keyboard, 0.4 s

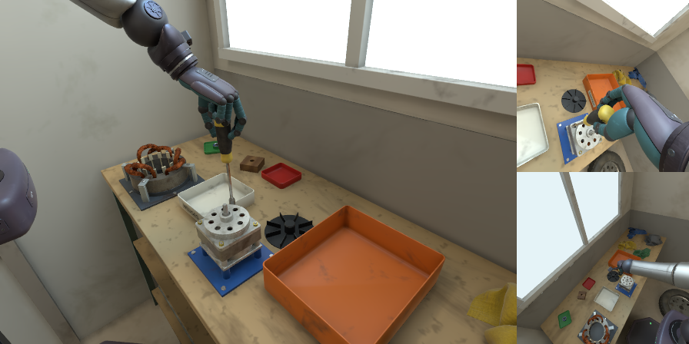R -87 236 565, -2 100 0, 99 2 -14, 23, tips 16 28 124, 24 67 125, 7 66 125, -10 42 56, -22 41 51. Base. Camera 1360, -3 51 86, 100 5 0

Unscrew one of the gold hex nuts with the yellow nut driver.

> f1 q21 x15
